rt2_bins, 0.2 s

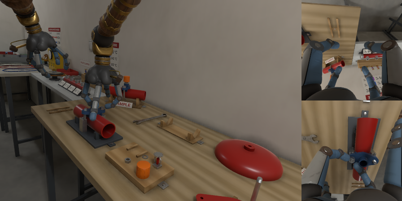R 571 45 974, 0 0 -100, -74 67 0, 22, tips 0 -21 163, 144 0 159, 0 21 163, -145 0 159. L 500 406 1087, 39 15 -91, -70 69 -19, 110, tips 0 65 179, 64 0 179, 0 -65 179, -65 0 178. Base. Camera 199 -593 1238, 69 67 -29, 71 -69 9

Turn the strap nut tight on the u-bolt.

0 128 128 128 128 128 128 227 128 128 128 128 128 128 128 128 128 129 128 129 128 128 128 128 128 128 111 128 128 128 128 128 128 128 128 128 128 128 128 128 128 128
